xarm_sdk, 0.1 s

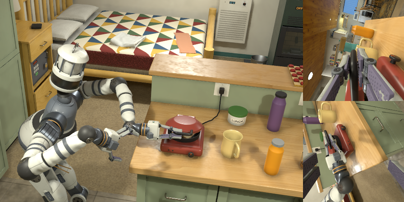R 436 -294 1097, 57 58 -57, -40 -41 -82, 120. L 629 -78 1050, 100 3 0, 1 -24 -97, 14. Camera 703 -1593 2079, -12 86 -50, 99 16 5
right.set_servo_cartesian([436.0, -294.4, 1097.3, -125.0, -0.2, -44.4])
right.set_gripper_position(850)
left.set_servo_cartesian([629.3, -78.3, 1050.0, -90.0, -14.1, -88.1])
left.set_gripper_position(98)

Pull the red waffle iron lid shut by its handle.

right.set_servo_cartesian([435.9, -294.2, 1097.4, -124.9, -0.2, -44.4])
left.set_servo_cartesian([629.5, -82.6, 1025.4, -90.3, -8.1, -88.0])
left.set_gripper_position(81)
